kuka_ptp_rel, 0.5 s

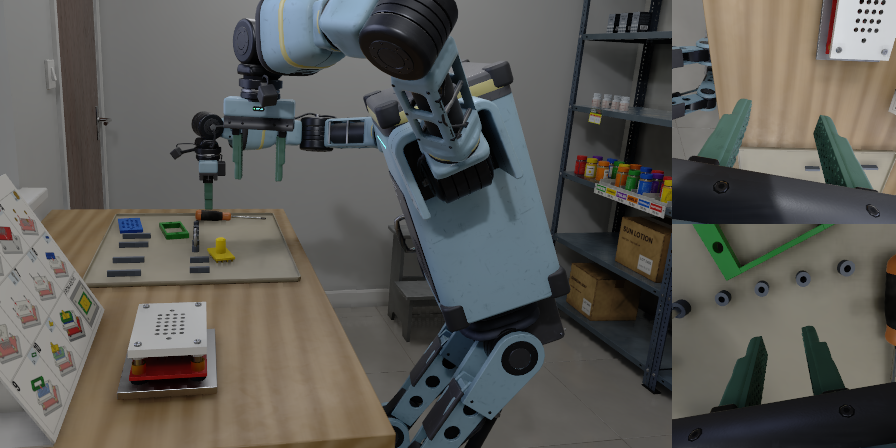R joints 98 49 -71 79 -101 96 18, 569 -371 87, -1 0 -100, 17 -99 0, 32. L joints -5 133 49 119 -52 82 144, 381 246 295, 1 0 -100, 100 -1 1, 56. Torso joints 443. Base. Camera 288 1273 491, -4 -96 -26, -100 3 5

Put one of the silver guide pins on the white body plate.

R: PTP_REL {A1 0.30, A2 -11.47, A3 -0.97, A4 2.82, A5 -1.70, A6 1.55, A7 13.91}
R: GRIP(24.6)
